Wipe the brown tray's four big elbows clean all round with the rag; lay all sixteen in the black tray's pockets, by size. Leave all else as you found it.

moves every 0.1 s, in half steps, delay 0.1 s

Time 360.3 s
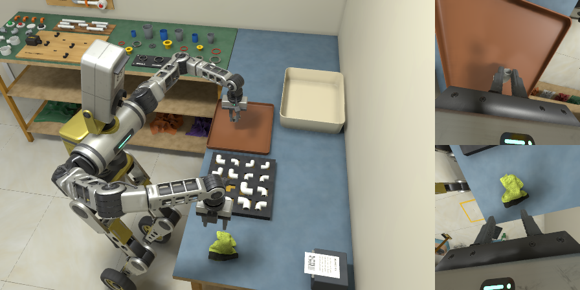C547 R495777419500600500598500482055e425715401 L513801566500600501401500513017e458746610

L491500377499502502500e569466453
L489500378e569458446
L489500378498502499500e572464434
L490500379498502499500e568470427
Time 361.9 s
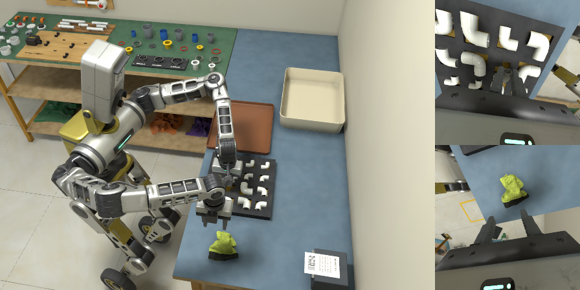C547 R495777419500600500598500482055e425715401 L506805483500600500401500517017e494733553

hold
hold
hold
L500514500500502500500
L500530500
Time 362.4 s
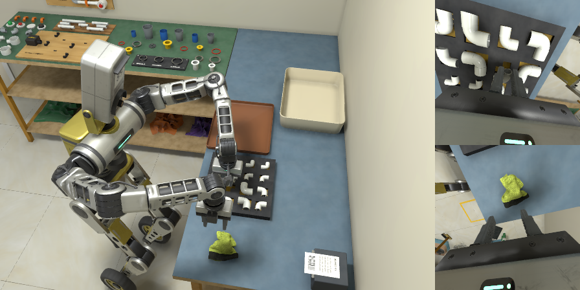C547 R495777419500600500598500482055e425715401 L506806483500600500402500518017e494733552

L500536500
L500532500
L500524500
L499516502
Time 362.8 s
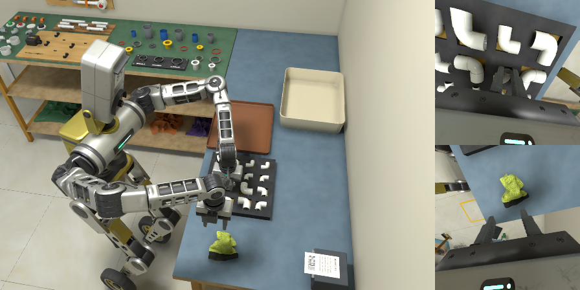C547 R495777419500600500598500482055e425715401 L506812484500600500402500518017e495737552

hold
L499504502500500500510
L501502503500500500508
L500498500
